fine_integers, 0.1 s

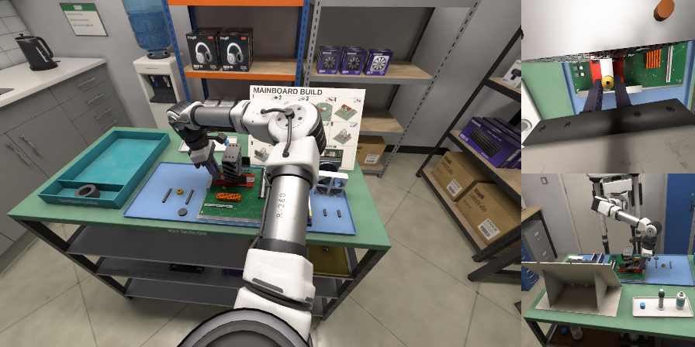R 795 33 60, -8 -28 -96, -98 18 3, 21. Base. Head -11 43. Camera 251 -16 541, 72 -14 -68, -20 -98 0
79454,3330,5968,18571,-22143,2358,2082,0,0,0,-1968,7474

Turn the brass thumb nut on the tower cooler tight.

79501,3207,5881,18522,-22150,2323,3582,-3,2,0,-1958,7472
